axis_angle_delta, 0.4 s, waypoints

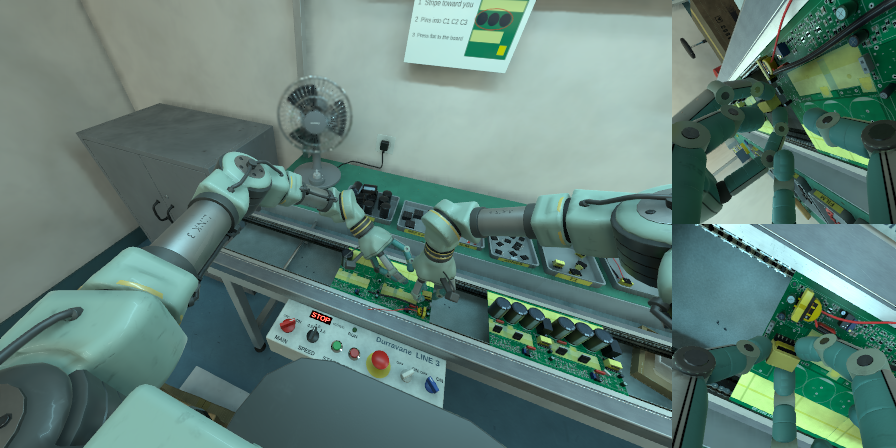R 530 -21 108, -1 -10 -99, 4 99 -10, 19, tips 0 -19 146, 15 10 146, -13 8 146. L 545 50 132, -18 -80 -58, 2 59 -81, 36, tips 0 26 146, 23 -13 147, -23 -13 147. Base. Head 22 42. Camera 105 75 680, 68 26 -68, 38 -93 3

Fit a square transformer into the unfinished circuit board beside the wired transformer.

right position: 0.0 -0.2 -1.0; rotation: 0.99 0.15 -0.02 0.7; gripper: 0.4; thumb: 0.0 1.3 -0.6; index: -1.9 -1.3 -1.2; middle: 1.5 -0.5 -0.8
left gripper: 3.6; thumb: 0.0 0.0 0.0; index: 0.0 0.0 -0.1; middle: 0.0 0.0 -0.1
base: 0.0 0.0 0.0
head: -0.1 0.0
